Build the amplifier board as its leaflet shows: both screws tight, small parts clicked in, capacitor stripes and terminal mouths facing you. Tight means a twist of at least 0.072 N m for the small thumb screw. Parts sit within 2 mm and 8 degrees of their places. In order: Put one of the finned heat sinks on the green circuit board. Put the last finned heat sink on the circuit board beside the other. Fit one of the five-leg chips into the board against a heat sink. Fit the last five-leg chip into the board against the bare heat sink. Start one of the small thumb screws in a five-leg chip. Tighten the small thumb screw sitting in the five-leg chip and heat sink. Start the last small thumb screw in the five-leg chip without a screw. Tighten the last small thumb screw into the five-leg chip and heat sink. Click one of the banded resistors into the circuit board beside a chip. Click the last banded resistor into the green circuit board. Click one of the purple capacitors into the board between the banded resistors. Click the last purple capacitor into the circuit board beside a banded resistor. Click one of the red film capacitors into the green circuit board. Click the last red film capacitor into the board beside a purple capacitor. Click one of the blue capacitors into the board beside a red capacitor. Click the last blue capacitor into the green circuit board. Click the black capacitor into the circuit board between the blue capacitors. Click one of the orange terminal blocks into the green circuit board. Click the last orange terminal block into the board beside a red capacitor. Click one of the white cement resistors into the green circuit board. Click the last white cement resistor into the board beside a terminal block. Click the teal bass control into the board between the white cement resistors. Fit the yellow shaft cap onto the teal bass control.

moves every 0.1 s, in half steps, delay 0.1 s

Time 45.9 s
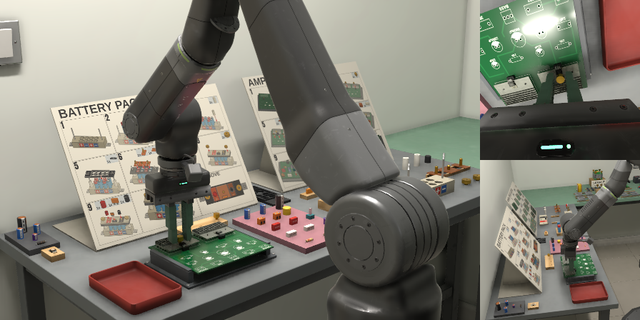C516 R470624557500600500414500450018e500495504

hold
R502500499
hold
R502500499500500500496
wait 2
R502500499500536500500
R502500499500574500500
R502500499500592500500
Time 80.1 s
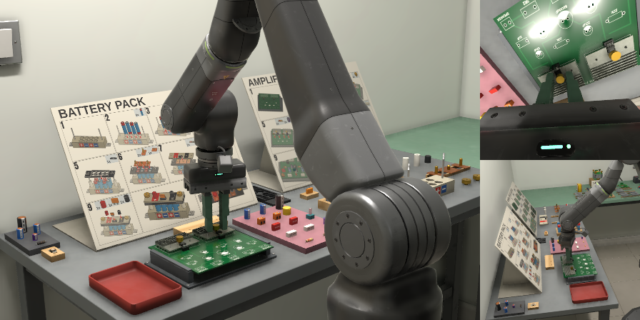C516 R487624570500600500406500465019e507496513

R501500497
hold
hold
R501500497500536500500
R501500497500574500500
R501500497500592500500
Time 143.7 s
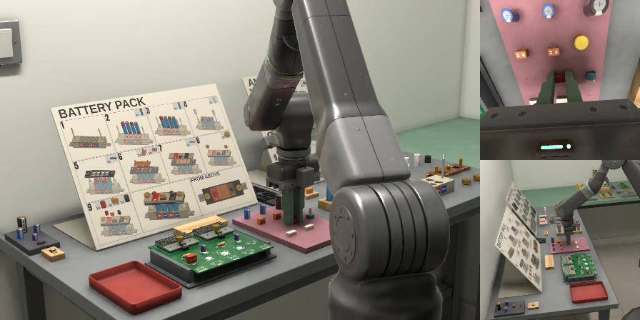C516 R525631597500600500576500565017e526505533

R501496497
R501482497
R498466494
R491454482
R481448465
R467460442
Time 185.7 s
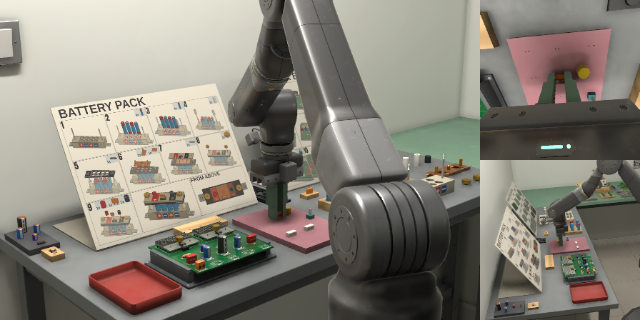C516 R517630605500600500576500565014e522509536

R490446446
R488460418
R484480403
R483490397
R483492395
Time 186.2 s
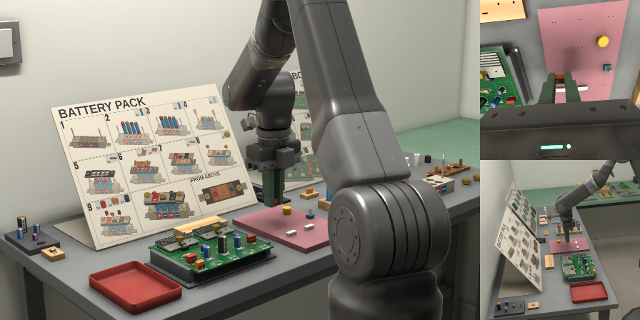C516 R515619589500600500576500565014e522497522

R484494392
R483498397
R485510411
R489522431
R495530461
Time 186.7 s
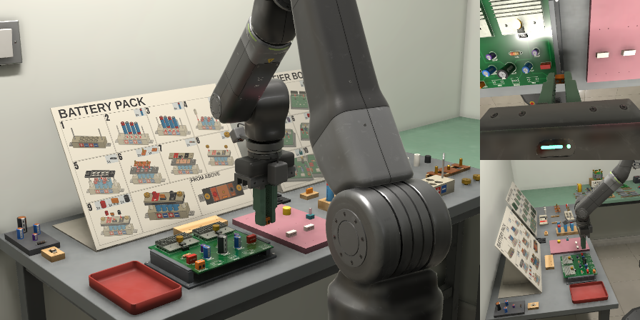C516 R510620560500600500576500565014e520487505

R499530487
R501518497
hold
hold
hold
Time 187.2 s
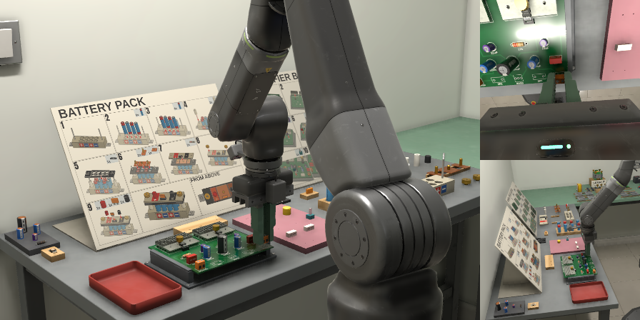C516 R509625557500600500576500565014e518489507

R500502500
R500504500
R501504497
R501506497
R501508497
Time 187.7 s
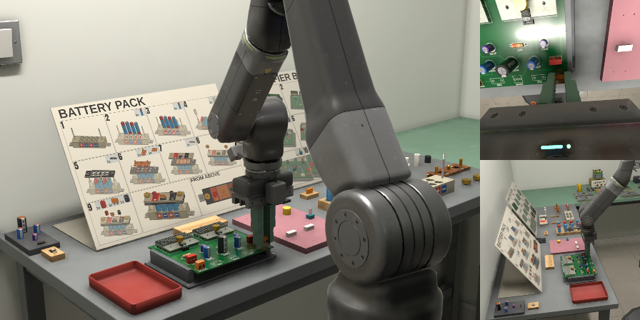C516 R509626557500600500576500565014e518489508

R501510497
R501514497
R501516497
R501508497
R501500497
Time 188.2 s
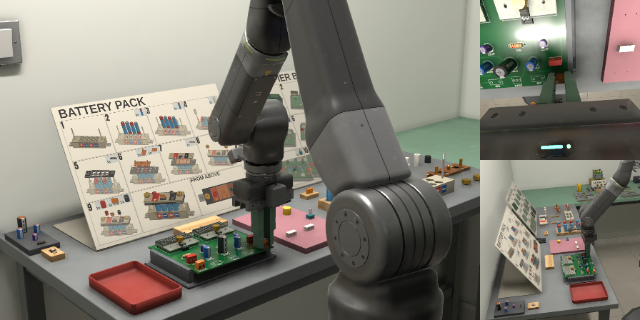C516 R509627557500600500576500565014e518490509

R501498497
hold
hold
R501498497500500500510
R501498497500500500508
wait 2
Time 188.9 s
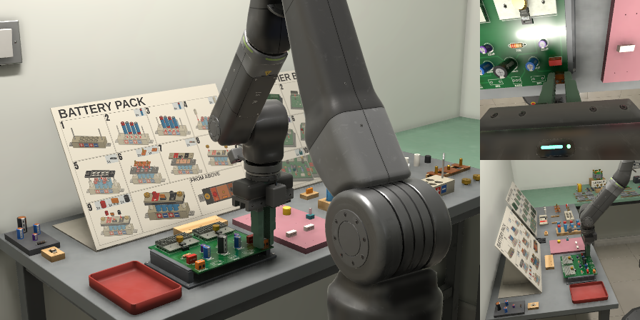C516 R509627557500600500576500565014e518490509

hold
hold
R500490500
R500476500
R503460501
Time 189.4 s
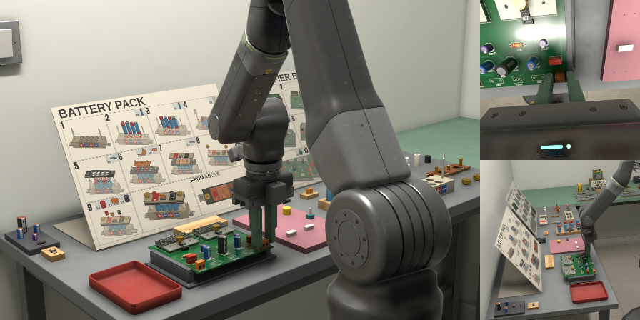C516 R509625557500600500576500565022e518489508

R508448508
R518460527
R534488555
R545512572500500500507
R547522576
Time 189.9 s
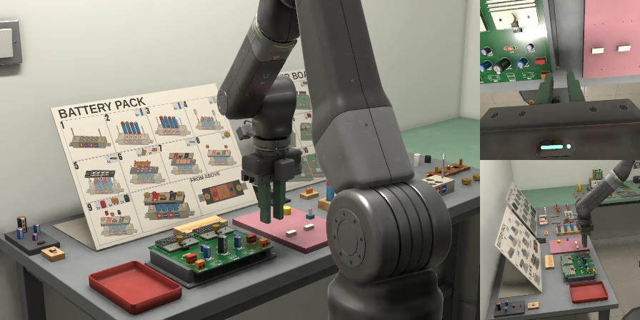C516 R515618566500600500576500565022e523487506

R540526566
R532532552
R523534534
R511530515
R501520502
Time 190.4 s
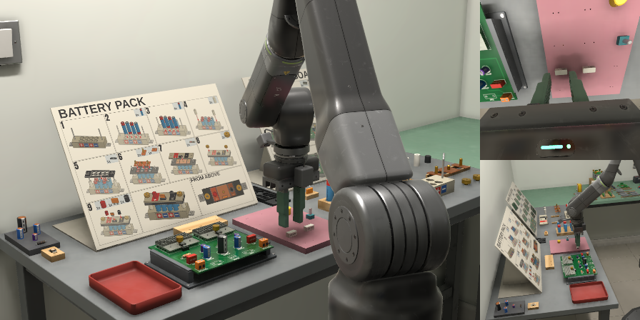C516 R523626581500600500576501565029e526495521

hold
hold
R501498497
hold
hold
R499506498
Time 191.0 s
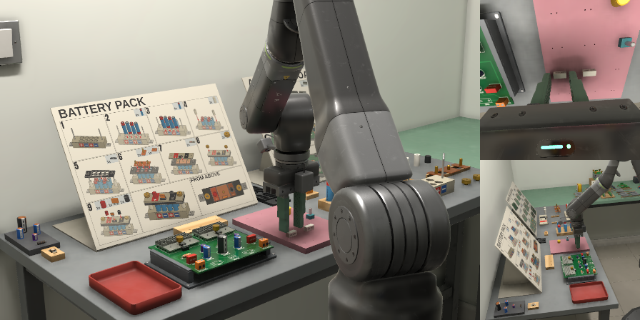C516 R523628581500600500576500565029e525497523

R499512498
R501512497
R500510496
hold
R499502498
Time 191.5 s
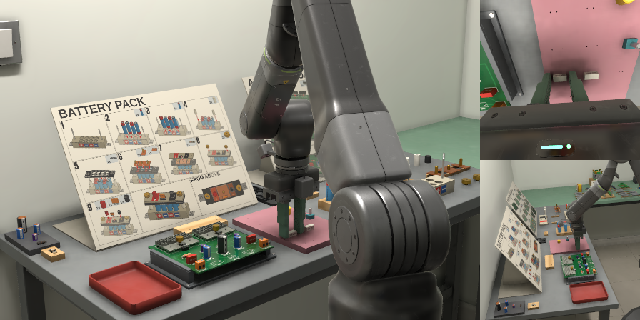C516 R523631581500600500576500565029e524499525

R499500498500500500481
hold
hold
hold
R501494497
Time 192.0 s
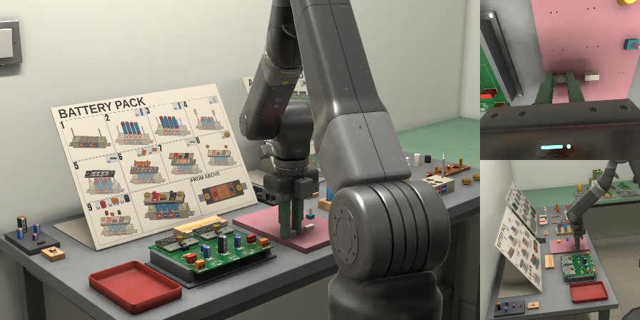C516 R523632581500600500576500565021e524499525

R501478497
R498460496
R489440485
R476428469
R458442446
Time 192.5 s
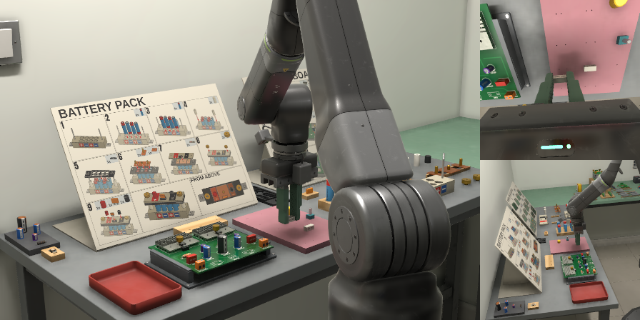C516 R522622579500600500576500565021e525494519

R442466429
R434484419
R433494417
R433496417
R433498417
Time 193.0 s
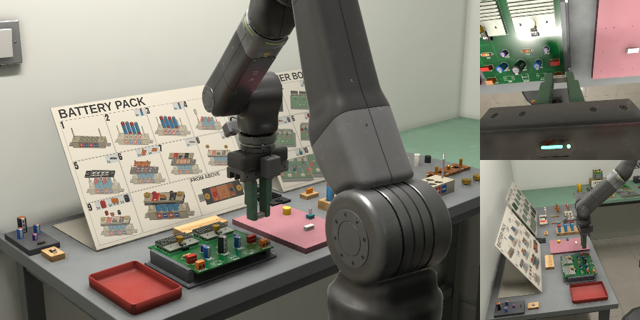C516 R505615559500600500576500565021e521486503

R433500415
R435504421
R451526440
R470546463
R487548484
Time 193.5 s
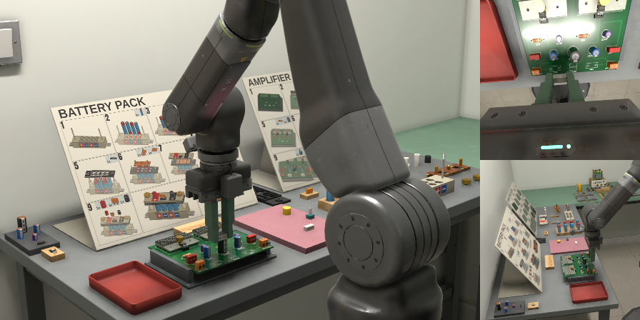C516 R489619540500600500576500565021e514484492

R498536494
R502520499
hold
hold
hold
hold
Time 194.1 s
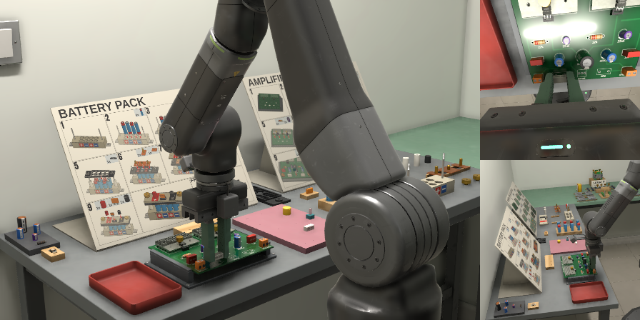C516 R488625539500600500576500565021e508487496

hold
hold
R502500499
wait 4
R500502500
R500506500
R501508497
R501508497
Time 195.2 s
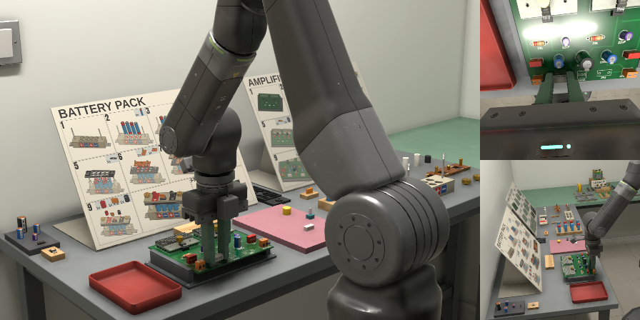C516 R488626539500600500576500565021e508488497

R501510497
R501512497
R501516497
R501508497
R501500497
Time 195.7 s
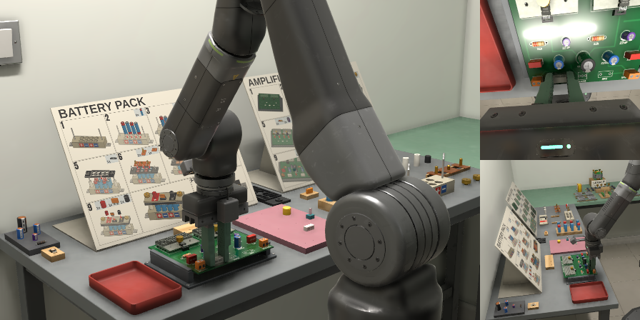C516 R488627539500600500576500565021e507488497

R501498497
hold
hold
R501496497500500500510
R501496497500500500508
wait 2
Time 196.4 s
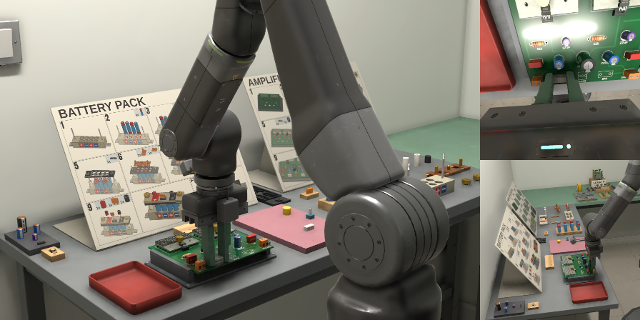C516 R488627539500600500576500565030e507488497

hold
R502500499
R502490499
R502472499
R506452504
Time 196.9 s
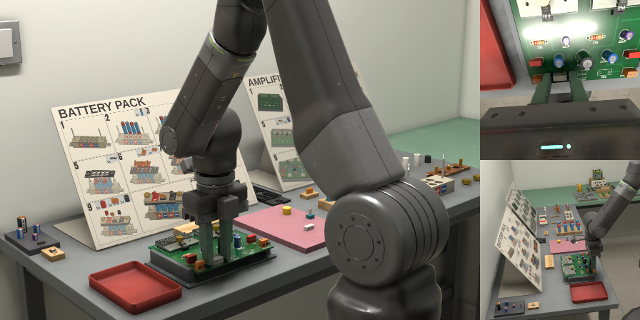C516 R488625539500600500576500565029e508488496

R513438512
R531448533
R552476558
R567496574
R571504577
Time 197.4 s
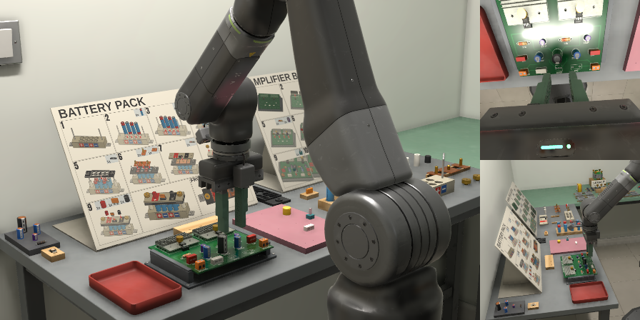C516 R497614548500600500576500565029e517483494

R571504577
R571504577502500499500
R571504577
R571506577
R570508575
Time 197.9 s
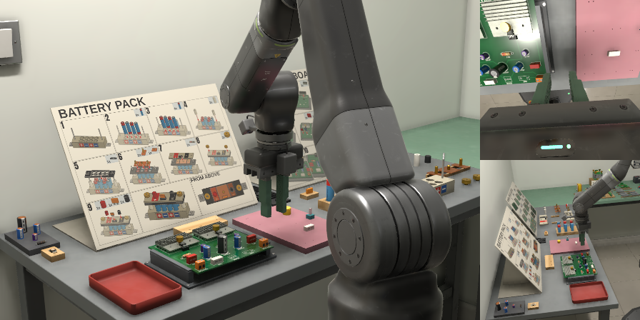C516 R516616570499600500576501565029e524487507

R570510575
R560522566
R547542552
R530550531
R513542512
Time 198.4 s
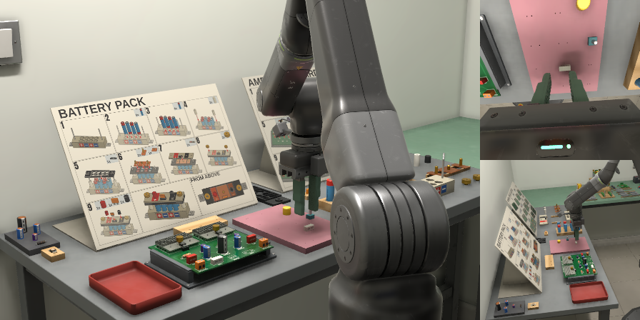C516 R532623588499600500576501565029e530496523

R503524501
R499508498
hold
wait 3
R498498496
hold
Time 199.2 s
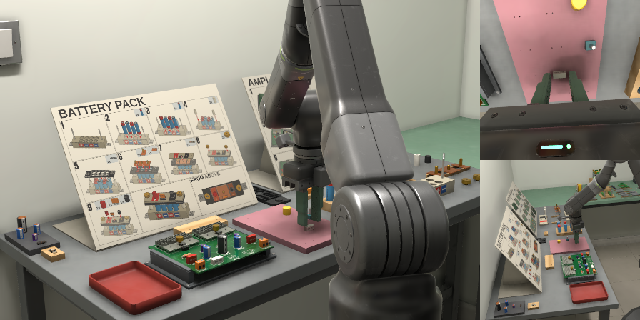C516 R533628589500600500576500565029e530500528

hold
hold
R501506497
R501512497
R499514498
R499510498
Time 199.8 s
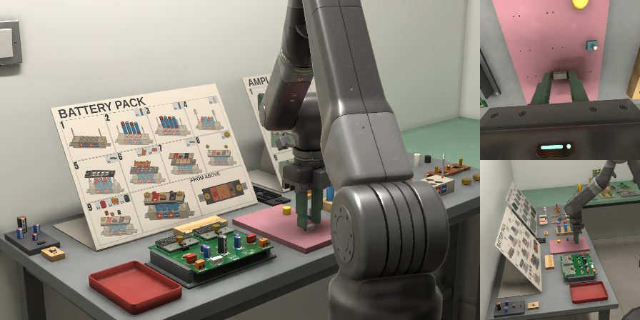C516 R533630589500600500576500565029e530500529

R501506497
hold
hold
R499498498500500500481
hold
hold
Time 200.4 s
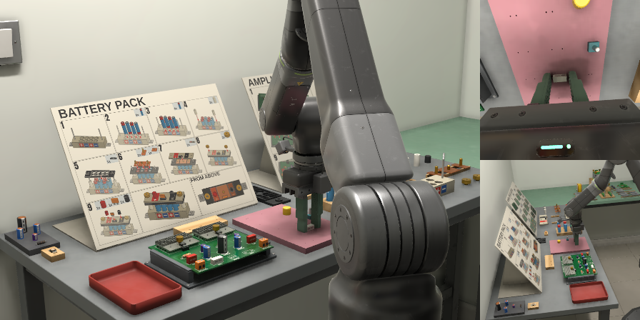C516 R533632589500600500576500565029e530501530

hold
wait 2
R501496497
R501480497
R498464494
R486448482
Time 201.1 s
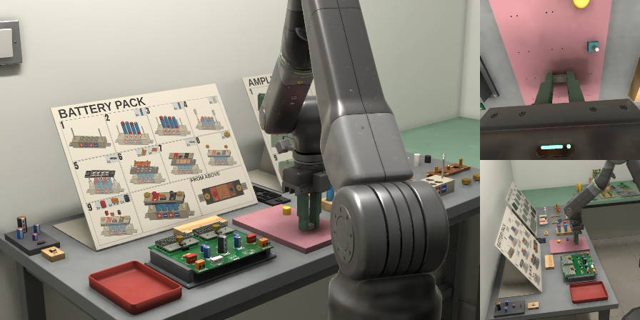C516 R533630589500600500576500565021e530501529

R474442463
R457452444
R445468430
R440476423
R439480421
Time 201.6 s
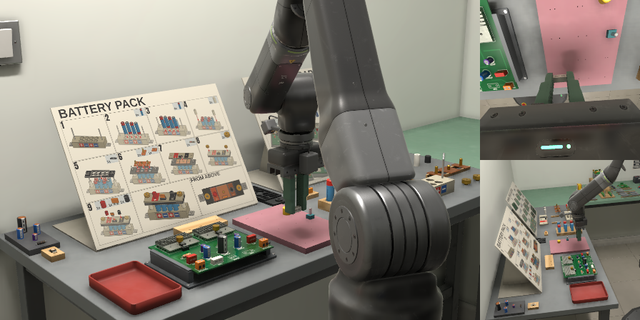C516 R524618578500600500576500565021e527491515

R439482421
R439484421
R438490422
R442500429
R464530454
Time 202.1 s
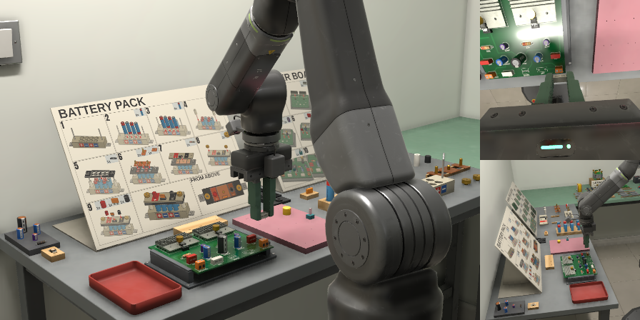C516 R507614556500600500576499565021e522484499

R489558483
R499556498
R501536502
R502516499
hold
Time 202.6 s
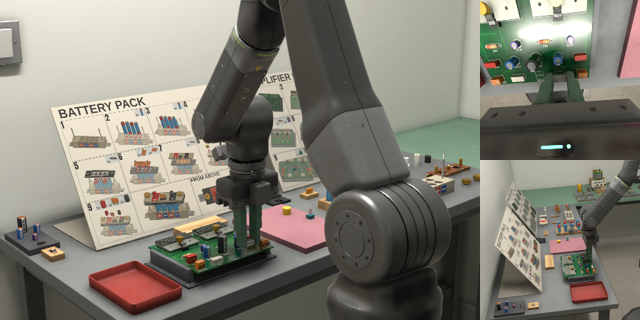C516 R502625551500600500576500565021e515488503

hold
hold
R499502498
R499504498
R502504499
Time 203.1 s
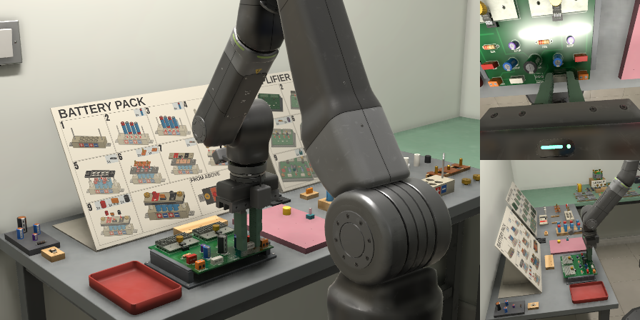C516 R502626551500600500576500565021e515488504

R502506499
R501508497
R501510497
R501514497
R501516497
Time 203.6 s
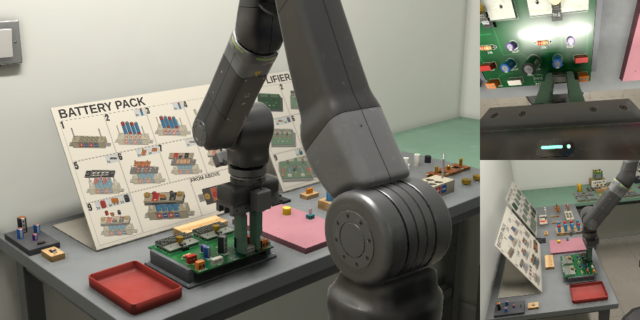C516 R502627551500600500576500565021e514489505

R501508497
R501500497
R501498497
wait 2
R501498497500500500510
R501498497500500500508
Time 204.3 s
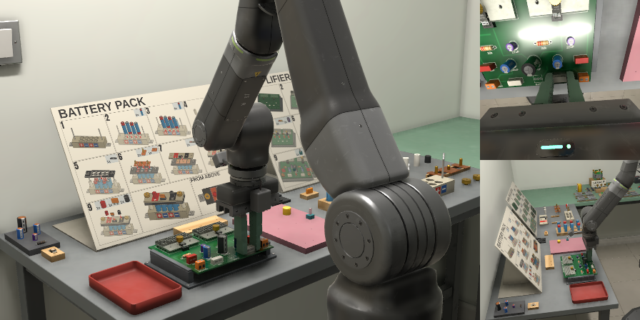C516 R502627551500600500576500565021e514489505

hold
hold
R499490498
R500474500
R503456503
